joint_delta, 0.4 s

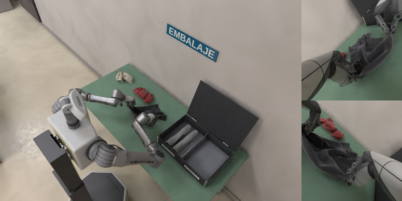R joints 46 29 -69 101 17 -72 70, 636 -18 62, 2 1 -100, 98 21 3, 0, tips 17 42 135, 29 51 135, 6 54 136, -11 51 132. L joints 30 49 -50 109 29 -58 42, 634 219 63, 2 -1 -100, -94 34 -2, 0, tips 17 -42 135, 26 -56 136, 7 -57 135, -11 -52 132. Torso joints 793. Base. Camera -154 -811 1603, 47 47 -75, 72 -69 2

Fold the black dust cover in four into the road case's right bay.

R548493532520522409541500t504530486i492487494m500491494r500500500 L533482544523462375612500t504469486i495518492m499509496r500500500
